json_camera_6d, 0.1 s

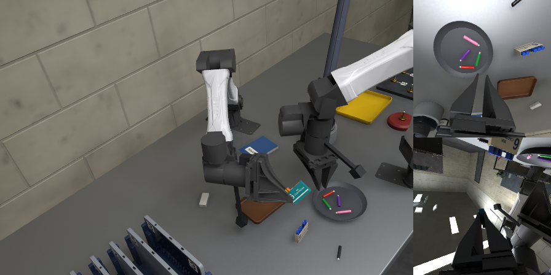R 185 139 843, 93 8 -36, 37 -26 89, 9. L 293 122 949, 7 78 62, -93 27 -24, 16. Camera 792, -14 -77 -62
{"right": {"position": [0.185, 0.139, 0.843], "rotation": [0.020, 0.963, 0.269, 0.371, -0.257, 0.892], "gripper": 0.009}, "left": {"position": [0.293, 0.122, 0.949], "rotation": [0.354, 0.559, -0.750, -0.933, 0.268, -0.241], "gripper": 0.016}}

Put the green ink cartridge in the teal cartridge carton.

{"right": {"position": [0.185, 0.139, 0.843], "rotation": [0.020, 0.963, 0.269, 0.370, -0.257, 0.893], "gripper": 0.007}, "left": {"position": [0.304, 0.136, 0.963], "rotation": [0.297, 0.561, -0.773, -0.947, 0.280, -0.161], "gripper": 0.016}}
